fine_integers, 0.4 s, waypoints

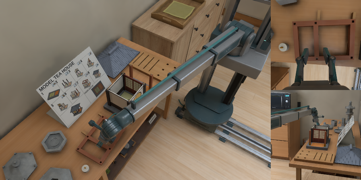R 1035 -335 84, 3 -36 -93, -100 -8 0, 46. Base. Camera 1378 113 1182, -52 -35 -78, -56 83 0
103510,-33523,8365,21108,-19408,3919,4592,0,0,0

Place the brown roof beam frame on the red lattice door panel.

103649,-36805,3029,21109,-19407,3918,4590,1,-41,1
